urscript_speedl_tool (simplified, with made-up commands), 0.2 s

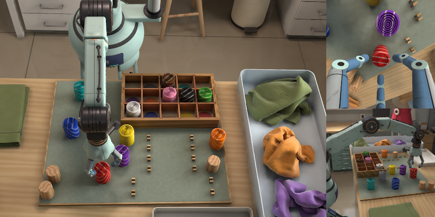R -142 1269 691, 0 100 -1, 45 0 -89, 62, tips 0 -39 146, 34 20 146, -34 20 146. Base. Camera 2206, 4 81 59, 100 -5 0

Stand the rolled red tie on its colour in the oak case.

speedl(in_tool([-0.003, 0.001, 0.066, 0.00, 0.00, -0.04]), a=5)
rq_move(142)
set_thumb([0.000, 0.000, 0.000])
set_index([0.000, 0.000, 0.000])
set_middle([0.000, 0.000, 0.000])
set_base([0.000, 0.000, 0.00])
